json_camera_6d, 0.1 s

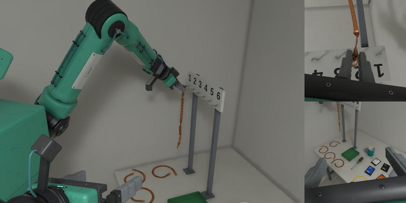R -81 140 483, 44 -5 90, 90 -3 -44, 110. L 138 -62 1260, 68 47 57, -25 -58 78, 12. Camera 1708, 1 -92 -39
{"right": {"position": [-0.081, 0.140, 0.483], "rotation": [-0.053, -0.998, -0.030, 0.896, -0.035, -0.442], "gripper": 0.110}, "left": {"position": [0.138, -0.062, 1.260], "rotation": [-0.689, 0.672, 0.273, -0.255, -0.576, 0.776], "gripper": 0.012}}

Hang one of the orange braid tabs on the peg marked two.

{"right": {"position": [-0.081, 0.140, 0.482], "rotation": [-0.054, -0.998, -0.030, 0.896, -0.036, -0.442], "gripper": 0.110}, "left": {"position": [0.145, -0.060, 1.275], "rotation": [-0.687, 0.672, 0.275, -0.256, -0.578, 0.775], "gripper": 0.000}}
